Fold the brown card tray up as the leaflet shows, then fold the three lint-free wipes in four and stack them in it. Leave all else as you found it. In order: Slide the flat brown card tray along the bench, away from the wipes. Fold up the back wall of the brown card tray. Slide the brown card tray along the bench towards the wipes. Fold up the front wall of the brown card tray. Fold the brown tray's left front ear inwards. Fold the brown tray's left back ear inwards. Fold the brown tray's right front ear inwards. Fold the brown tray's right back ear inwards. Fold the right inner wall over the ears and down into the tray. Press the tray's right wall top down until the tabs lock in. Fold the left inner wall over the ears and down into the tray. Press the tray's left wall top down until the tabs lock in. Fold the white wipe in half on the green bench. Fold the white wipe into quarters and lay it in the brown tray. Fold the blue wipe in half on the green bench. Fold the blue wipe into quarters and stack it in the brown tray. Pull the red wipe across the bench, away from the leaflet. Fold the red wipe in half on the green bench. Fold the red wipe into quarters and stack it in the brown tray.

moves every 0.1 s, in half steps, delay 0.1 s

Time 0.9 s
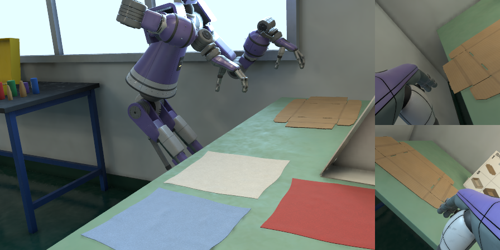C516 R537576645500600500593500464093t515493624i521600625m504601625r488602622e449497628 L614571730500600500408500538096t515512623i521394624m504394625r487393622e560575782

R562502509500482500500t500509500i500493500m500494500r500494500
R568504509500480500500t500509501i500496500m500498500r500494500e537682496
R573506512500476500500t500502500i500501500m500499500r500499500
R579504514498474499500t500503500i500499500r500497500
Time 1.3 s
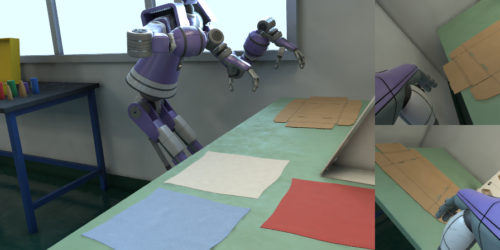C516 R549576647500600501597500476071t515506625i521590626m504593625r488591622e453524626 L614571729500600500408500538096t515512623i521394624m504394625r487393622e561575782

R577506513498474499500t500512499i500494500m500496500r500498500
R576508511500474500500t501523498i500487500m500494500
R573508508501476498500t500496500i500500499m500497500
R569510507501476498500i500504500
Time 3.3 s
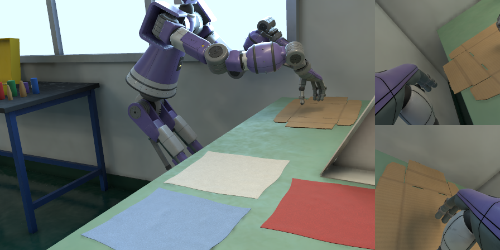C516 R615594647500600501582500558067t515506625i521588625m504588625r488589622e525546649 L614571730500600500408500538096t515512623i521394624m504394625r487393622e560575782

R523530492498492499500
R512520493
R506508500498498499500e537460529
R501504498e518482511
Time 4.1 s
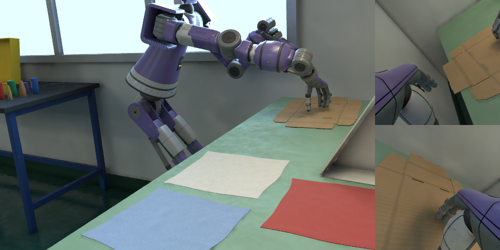C516 R619600646500600500579500562067t515506625i521588625m504588625r488589622e539535661 L614571730500600500408500538096t515512623i521394624m504394625r487393622e560575782

R500504500
R498506501
R498508501
R498508499
R498508501
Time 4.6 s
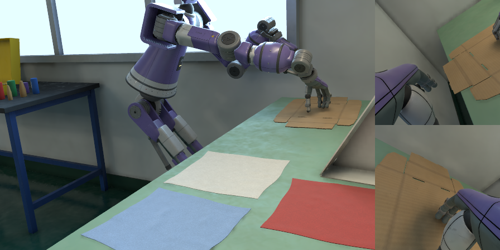C516 R619601646500600500579500562067t515506625i521588625m504588625r488589622e539536661 L614571730500600500408500538096t515512623i521394624m504394625r487393622e560575782

R499506502
R498508501
R499506502
R498508501
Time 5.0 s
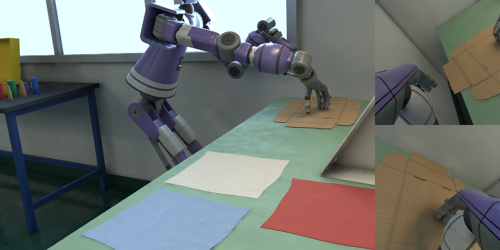C516 R618603646500600500579500562067t515506625i521588625m504588625r488589622e539537661 L614571730500600500408500538096t515512623i521394624m504394625r487393622e560575782

R500500500
hold
hold
hold
hold
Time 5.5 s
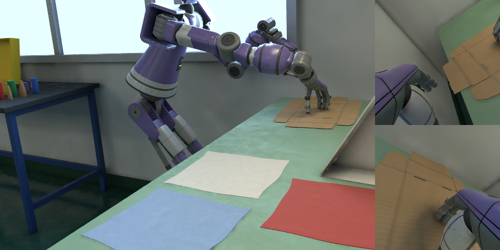C516 R619603646500600500579500562068t515505625i521588625m504588625r488589622e538537661 L614571730500600500408500538096t515512623i521394624m504394625r487393622e560575782

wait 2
R498502499
R498504501
hold
R498504499
R498504499
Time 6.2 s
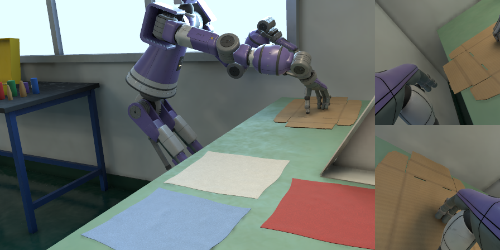C516 R618603646501600500579500562068t515506625i521588625m504588625r488589622e537538660 L614571730500600500408500538096t515512623i521394624m504394625r487393622e560575782

hold
hold
R498504501
R496506505
R495506511
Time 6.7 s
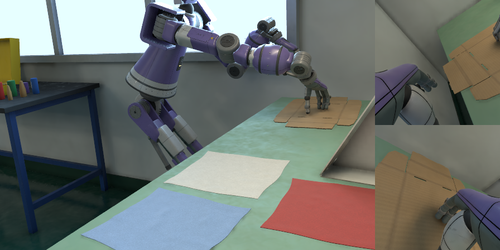C516 R618603646501600500579500562068t515506625i521588625m504588625r488589622e537538660 L614571730500600500408500538096t515512623i521394624m504394625r487393622e560575782

R491506518m501500501
R490506522
R489506526
R488508528501502502500
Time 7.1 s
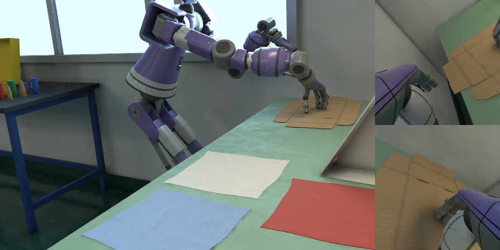C516 R617603649501600500579500562068t515505625i521588625m504587625r488589622e532544656 L614571730500600500408500538096t515512623i521394624m504394625r487393622e560575782

R486508527
R487508530
R488506528m501502501
R489506526
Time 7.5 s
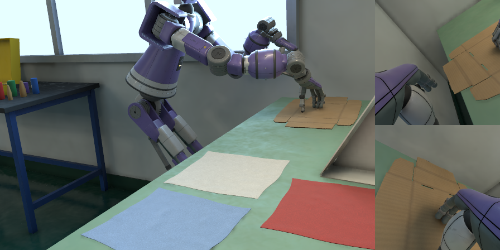C516 R615603654501600500580499561067t515505625i521588625m504587625r488589622e526549653 L614571730500600500408500538096t515512623i521394624m504394625r487393622e560575782

R491508516
Rm500502500
R498508501499500502500m500503500
hold
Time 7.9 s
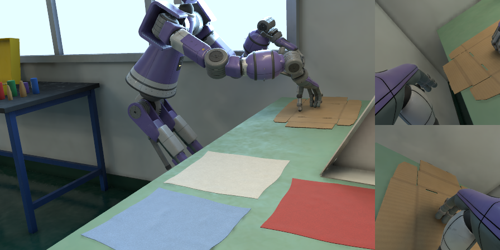C516 R614603658501600500580499561067t515505625i521588625m504587625r488589622e524551652 L614571730500600500408500538096t515512623i521394624m504394625r487393622e560575782

hold
R501492498
R501484496
R505476489497498503500
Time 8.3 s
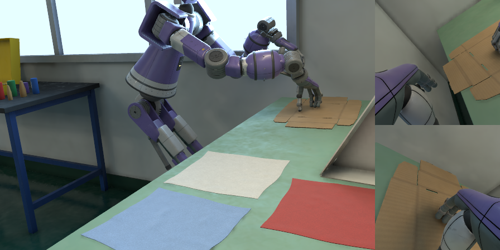C516 R614603657500600500580500561068t515506625i521588625m504589625r488589622e524551652 L614571730500600500408500538096t515512623i521394624m504394625r487393622e560575782

R506476479493494509500m500499500
R509478467490490512500m500498500
R509482459487488515500
R508486457488488513500
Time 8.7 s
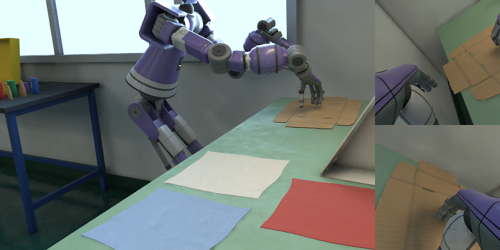C516 R615598653495600496577506563068t515505625i521588625m504589625r488589622e529545653 L614571730500600500408500538096t515512623i521394624m504394625r487393622e560575782

R506490464491490510500
R500496477494494507500e556428558
Re531458536
hold
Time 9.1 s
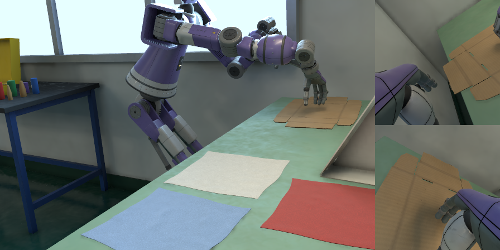C516 R616596646489599489572516568068t515505625i521588625m504588625r488589622e542531663 L614571730500600500408500538096t515512623i521394624m504394625r487393622e560575782

hold
R500500500
hold
hold
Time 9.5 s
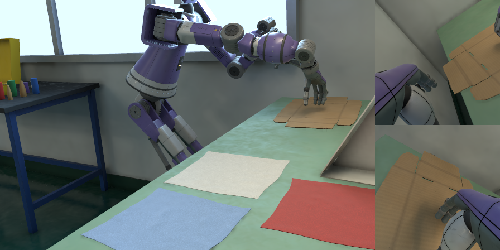C516 R615596645488599489572516568068t515505625i521588625m504588625r488589622e543529665 L614571730500600500408500538096t515512623i521394624m504394625r487393622e560575782

Rt514487499i499500501m500515499r500510500
Rt513481498i501515498r499515498
Rt513478496m500515499r499515498
Rt512480492i502515497m500515497r499514496
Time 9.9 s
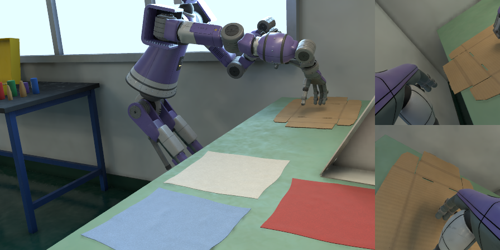C516 R615596645488599489572516568087t525494624i521592626m504600625r487598621e543529665 L614571730500600500408500538096t515512623i521394624m504394625r487393622e560575782

Rt514483490i501514495m500515496r499514495
Rt514486490i501514495m500515496r499514495
Rt513492492i501514494m500511497r499511496
Rt511496494i501513493m500508498r499507497
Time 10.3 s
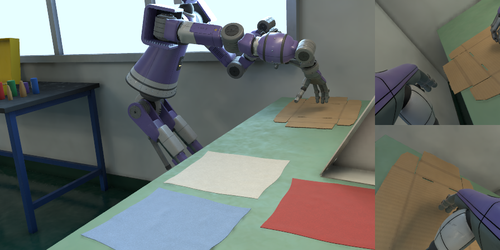C516 R615596646488599489572516568096t542471614i523613620m504618621r486616616e543529665 L614571730500600500408500538096t515512623i521394624m504394625r487393622e560575782

Rt514498493i501512493m500507498r499506497
Rt515499493i501509494m500506498r500505498
Rt513501494m500505498r500504499
Rt512501494m500505499r500503499
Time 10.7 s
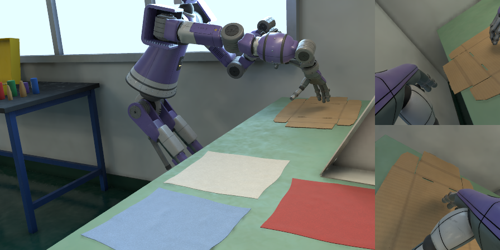C516 R615596646488599489572516568096t559469606i524628612m504629619r485626612e543529665 L614571730500600500408500538096t515512623i521394624m504394625r487393622e560575782

Rt496500503i501503498m500506498r500504498
Rt482510514m501511493
Rt486518514m501512491
Rt487513510
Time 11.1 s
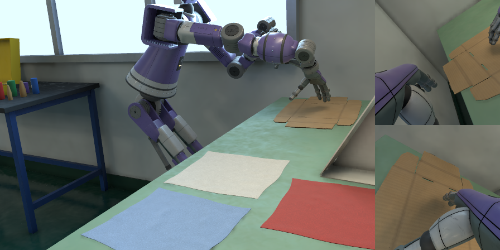C516 R615596645488599489572516568096t560479611i525632609m504637615r485630610e543529665 L614571730500600500408500538096t515512623i521394624m504394625r487393622e560575782

Rt484510508m500506496
Rt480504505i500501499m500504497
Rt483502503m500504497
Rt484502502
